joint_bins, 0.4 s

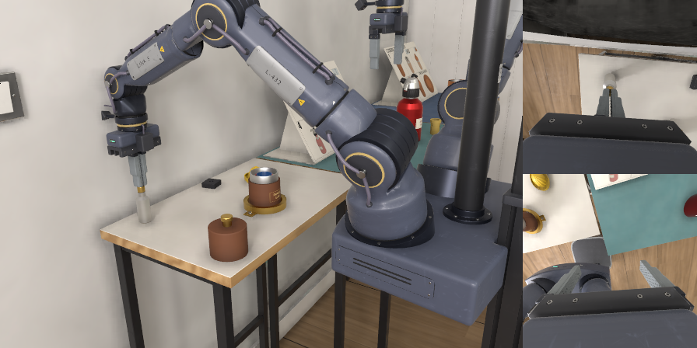R joints -1 -12 11 106 -17 90 13, 298 -249 1135, 0 0 -100, 0 -100 0, 110. L joints 8 42 -7 68 -16 66 1, 569 352 921, 0 0 -100, 14 -99 0, 3. Torso joints 497. Base. Camera -310 866 1277, 65 -68 -34, -73 -68 -4

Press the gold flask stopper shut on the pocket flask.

128 129 128 127 128 128 128 255 129 131 128 128 128 125 128 15 128 128 128 128
